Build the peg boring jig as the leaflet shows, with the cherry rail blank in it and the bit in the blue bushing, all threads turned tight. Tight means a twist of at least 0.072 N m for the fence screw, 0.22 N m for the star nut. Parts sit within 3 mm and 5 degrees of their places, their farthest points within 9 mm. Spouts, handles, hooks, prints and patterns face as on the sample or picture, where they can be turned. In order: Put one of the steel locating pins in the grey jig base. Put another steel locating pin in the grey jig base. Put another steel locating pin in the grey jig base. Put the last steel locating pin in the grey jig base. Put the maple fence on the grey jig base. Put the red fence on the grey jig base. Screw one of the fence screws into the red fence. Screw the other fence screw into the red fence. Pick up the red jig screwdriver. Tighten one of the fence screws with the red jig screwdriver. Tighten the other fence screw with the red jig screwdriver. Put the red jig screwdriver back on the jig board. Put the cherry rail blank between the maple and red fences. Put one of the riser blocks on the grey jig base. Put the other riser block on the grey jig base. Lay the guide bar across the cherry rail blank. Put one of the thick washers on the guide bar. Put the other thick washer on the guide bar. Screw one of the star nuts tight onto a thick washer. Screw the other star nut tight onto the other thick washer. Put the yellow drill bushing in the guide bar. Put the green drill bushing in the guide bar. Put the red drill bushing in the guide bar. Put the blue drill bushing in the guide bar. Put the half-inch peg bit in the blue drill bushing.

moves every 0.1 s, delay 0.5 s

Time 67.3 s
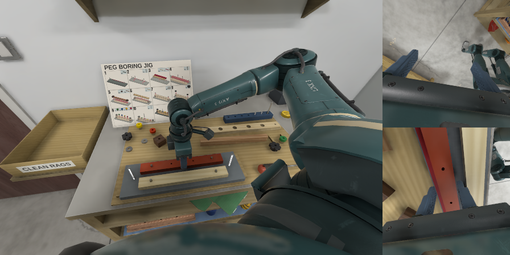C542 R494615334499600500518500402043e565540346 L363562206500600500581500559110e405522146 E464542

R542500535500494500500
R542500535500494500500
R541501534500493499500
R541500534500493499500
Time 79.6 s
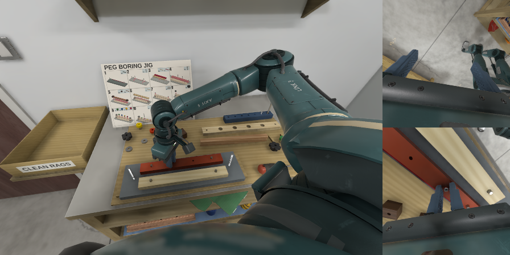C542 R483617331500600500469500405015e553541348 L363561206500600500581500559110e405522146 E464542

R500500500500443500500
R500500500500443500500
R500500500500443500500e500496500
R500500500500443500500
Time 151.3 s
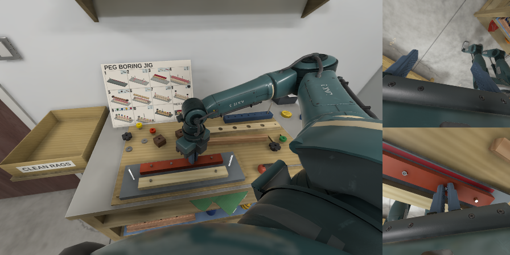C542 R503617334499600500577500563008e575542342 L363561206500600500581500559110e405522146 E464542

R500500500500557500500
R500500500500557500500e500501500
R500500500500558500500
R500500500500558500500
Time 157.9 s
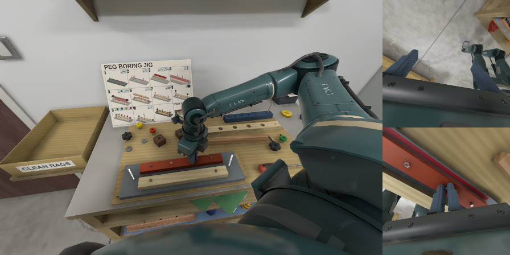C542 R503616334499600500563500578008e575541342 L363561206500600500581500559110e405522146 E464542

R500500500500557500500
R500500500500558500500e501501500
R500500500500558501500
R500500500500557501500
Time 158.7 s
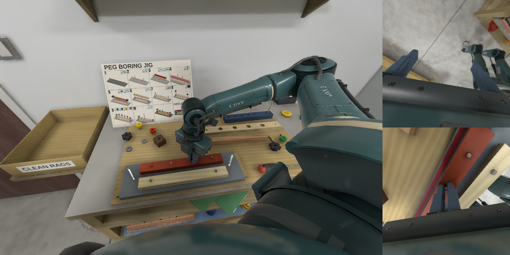C542 R503617334500600500572501430008e575543342 L363561206500600500581500559110e405522146 E464542

R500500500500557500500e500501501
R500500500500557500500
R500500500500557500500
R500500500500557500500e500499501
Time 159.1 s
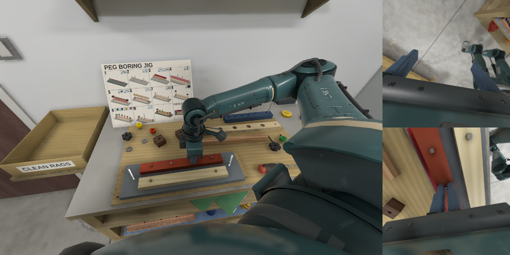C542 R503617334499600501497501400008e576544342 L363561206500600500581500559110e405522146 E464542

R500500500500557500500
R500500500500558500500
R500500500500558500500
R500500500500557500500
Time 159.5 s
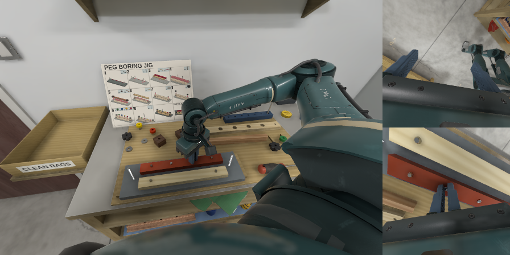C542 R503617334499600500424500435008e576545342 L363561206500600500581500559110e405522146 E464542

R500500500500557500500e500501500
R500500500500558500500
R500500500500554500500
R500500500500534500500
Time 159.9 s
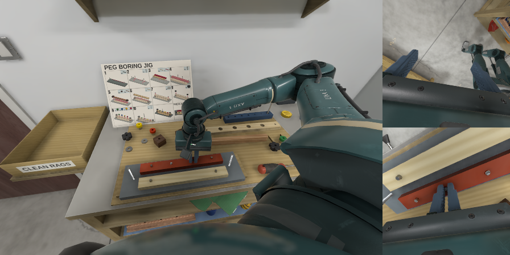C542 R503617334499600500401499513008e576546342 L363561206500600500581500559110e405522146 E464542

R500500500500513500500
hold
hold
R500500500500500500510
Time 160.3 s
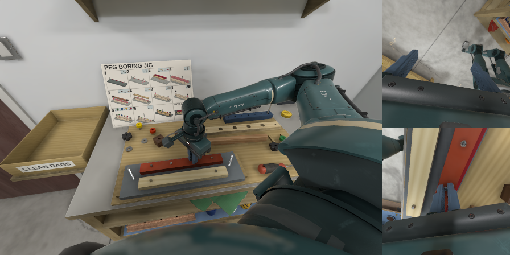C542 R503617334499600500442499582008e576547342 L363561206500600500581500559110e405522146 E464542

hold
hold
hold
R501498500500498501500
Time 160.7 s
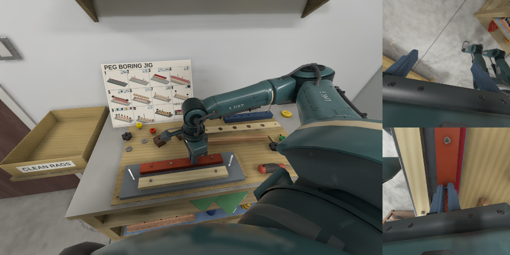C542 R503617334499600500460500592008e576547342 L363561206500600500581500559110e405522146 E464542

R503489500499488502500
R507479499497476504531
R517476498496468505500
R527478497495464506500
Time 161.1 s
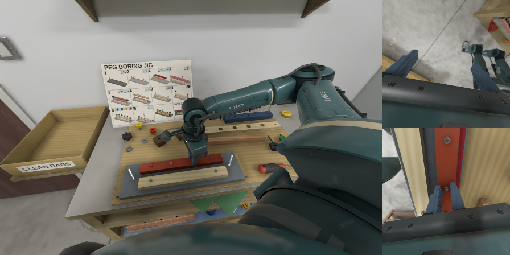C542 R503617334499600500460500592018e576547342 L363561206500600500581500559110e405522146 E464542

R533479496494462506500
R536480496493461504500
R537481496492461503500
R537482496492462502500
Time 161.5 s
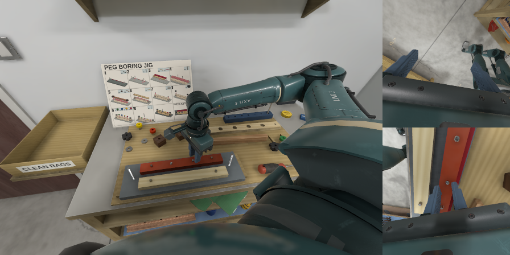C542 R505611334496600497440500580028e580546340 L363561206500600500581500559110e405522146 E464542

R537484496492462501500
R538488496492461500500
R539494497492461498500
R540500498492461497500
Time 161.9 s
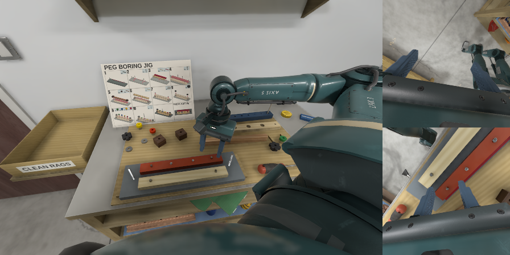C542 R519602332493599485407499537049e596545330 L363561206500600500581500559110e405522146 E464542

R540507498493462496500
R540512498493462496500
R541515499494462495500
R541516500494462494500
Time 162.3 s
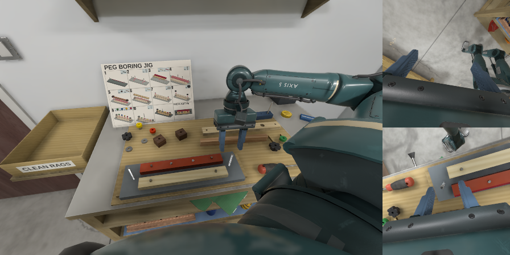C542 R535596331504596473402499482049e604544322 L363561206500600500581500559110e405522146 E464542

R540517501495461493500e509504486 Le500500500
R540517502496461492500
R539517503498462492500
R538517502499463492500
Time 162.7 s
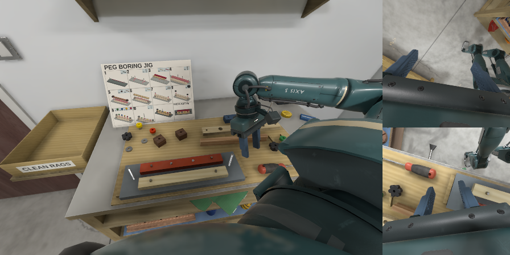C542 R552600330525592471426499433049e607545317 L363561206500600500581500559110e405522146 E464542

R532516503500468494500
R524514503500476495500
R512508502500487497500
hold
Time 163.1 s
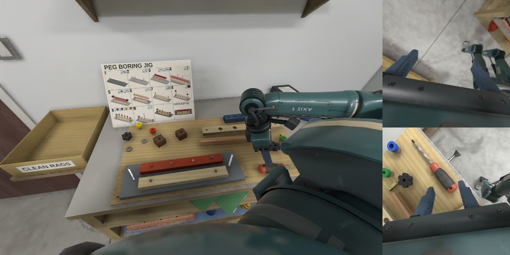C542 R569607331547587487473500404049e611546311 L363561206500600500581500559110e405522146 E464542

hold
R500508500500500500500
R501516499500499500500e499503505
R501519499
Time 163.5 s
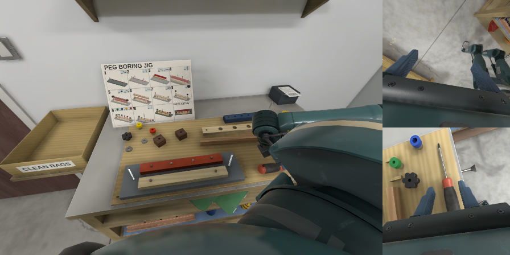C542 R582614332556582508514500401049e616543302 L363561206500600500581500559110e405522146 E464542

R500518500500499500500
R500516499
R500514500
R500508500
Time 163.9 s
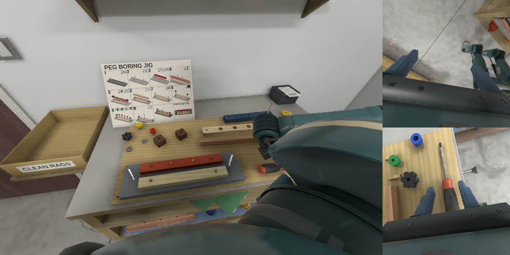C542 R582616332556582509515500401049e616543302 L363561206500600500581500559110e405522146 E464542

R500503500
hold
R500500500500500500460
R500500500500500500460
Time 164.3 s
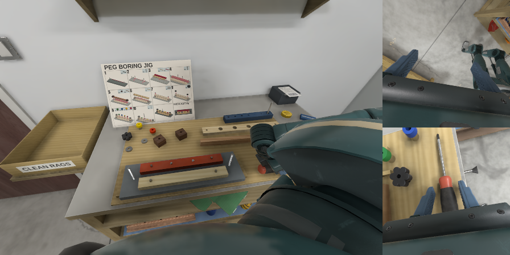C542 R582623331556582509517500401049e615544305 L363561206500600500581500559110e405522146 E464542

R500500500500500500460
R500500500500500500463
hold
hold
hold
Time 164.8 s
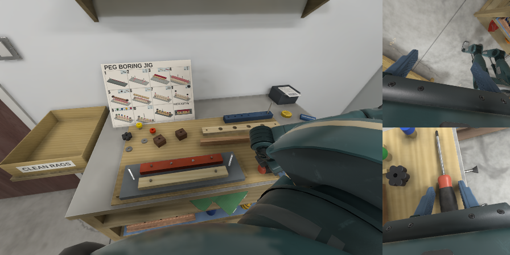C542 R582625332556582509517500401047e614544306 L363561206500600500581500559110e405522146 E464542

hold
R499487504499495505500
R498474508498489510500
R496465510496483515500e519496446
R491462511494479518500
R479465507492477519500
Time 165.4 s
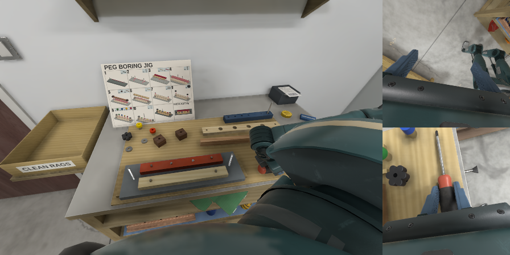C542 R582625332556582509517500401031e614544306 L363561206500600500581500559110e405522146 E464542

R467470502491476518500
R457475498489476517500
R452477495487477517500e496509521
R451478494485477516500e493509532
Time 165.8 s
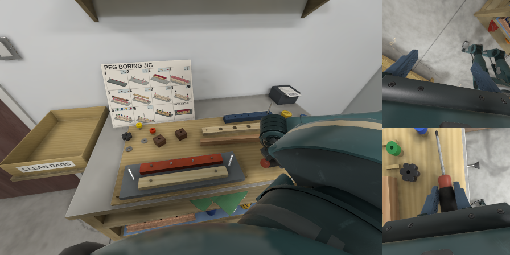C542 R581616334543589514531500405031e620542293 L363561206500600500581500559110e405522146 E464542

R452478495484477515500e488506540
R453478496483477513500
R454477498483477512500
R455476498482477510500
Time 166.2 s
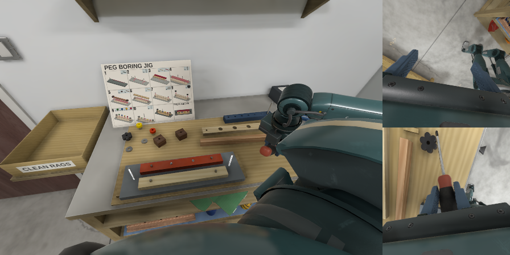C542 R569603335513599511561501421031e622544284 L363562206500600500581500559110e405522146 E464542

R456476498481477508500
R458477499480478507500
R459478499479478505500
R458482499479478503500
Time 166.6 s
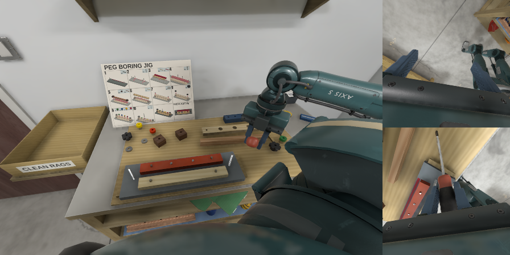C542 R548593333491599489584502446031e617546300 L363561206500600500581500559110e405522146 E464542

R457488500479477502500
R457495500479477500500e435501538
R460501501481479498500e433503531
R471509501486485498500
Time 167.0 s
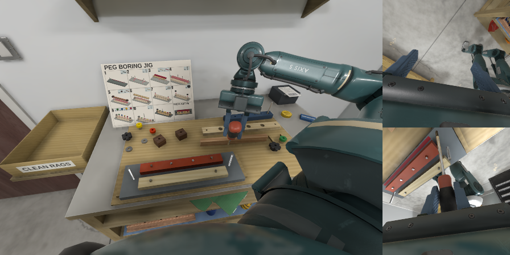C542 R530582332488590459597502476031e603544322 L363561206500600500581500559110e405522146 E464542

R483515500492491499500
R494512500
hold
hold
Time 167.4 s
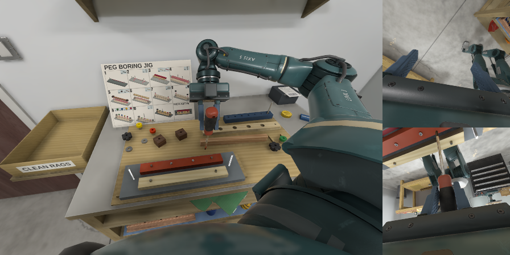C542 R512577332504573431600503509031e578543341 L363561206500600500581500559110e405522146 E464542

hold
R500505500
R499510500500500499500
R499511500
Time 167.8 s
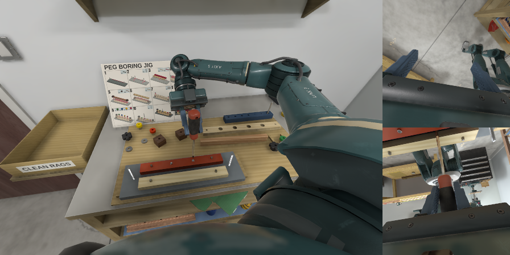C542 R503581333518562424597503525031e563546346 L363561206500600500581500559110e405522146 E464542

R500508500
hold
hold
R500503500500500500500
